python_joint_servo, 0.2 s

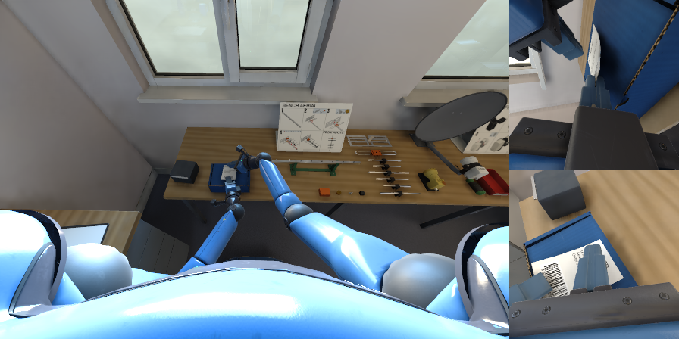R joints -21 29 54 51 -53 109, 621 148 121, 26 78 -57, 95 -32 0, 0. L joints -26 -9 92 -70 -44 -15, 540 151 107, 90 28 -33, -35 0 -94, 0. Torso joints 660. Base. Camera 101 2 873, 55 1 -83, 3 -100 0
right.servo_j([-0.375, 0.506, 0.940, 0.897, -0.931, 1.902])
right.gripper.move(0.000)
left.servo_j([-0.459, -0.160, 1.598, -1.219, -0.767, -0.267])
left.gripper.move(0.000)
torso.move(0.660)
base.move(0.000, 0.000, 0.000)

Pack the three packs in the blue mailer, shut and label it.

right.servo_j([-0.379, 0.528, 0.849, 0.935, -0.885, 1.839])
left.servo_j([-0.459, -0.159, 1.596, -1.219, -0.766, -0.266])
